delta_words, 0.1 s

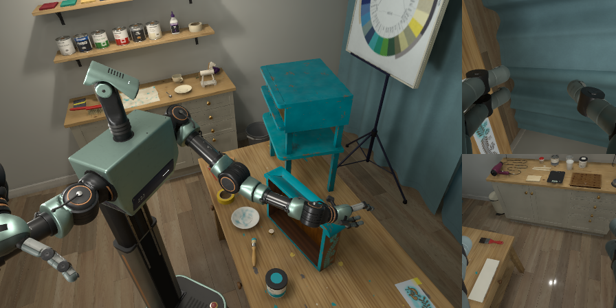R -372 463 247, 50 50 -71, -83 4 -56, 126, tips 0 -75 146, 12 74 147, -12 74 147. L 412 938 770, 89 38 25, 40 -91 -5, 55, tips 0 36 145, 12 -35 147, -12 -36 147. Camera 1324, -5 62 78, 100 9 0

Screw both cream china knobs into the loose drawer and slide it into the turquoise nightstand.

R right 0 tipaway 0i500500500m500500500 L left 11 down 1 away 2 tipnear 5 ccw 5 tipleft 6 open 1t500500500i500500500m500500500
